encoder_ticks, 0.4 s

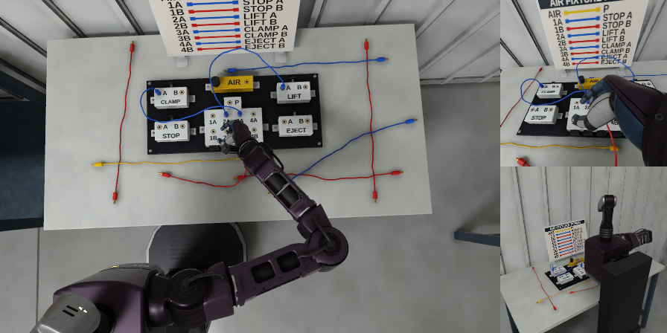R joints 46 76 -66 115 63 -32 79, 465 -220 1081, 4 68 -74, 94 -27 -20, 14, tips 13 21 104, 13 58 105, 5 37 62, -9 34 56, -18 32 50. Torso joints 842. Base. Camera 255 -300 2113, 11 0 -99, -4 -100 -1
2570,2915,1293,3361,2764,1679,2950,14,13,21,104,13,58,105,5,37,62,-9,34,56,-18,32,50,842,0,0,2048

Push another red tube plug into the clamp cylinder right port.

2345,2793,1339,3474,2223,1597,3314,14,13,21,104,13,57,105,5,36,62,-9,33,56,-18,32,50,842,0,0,2048
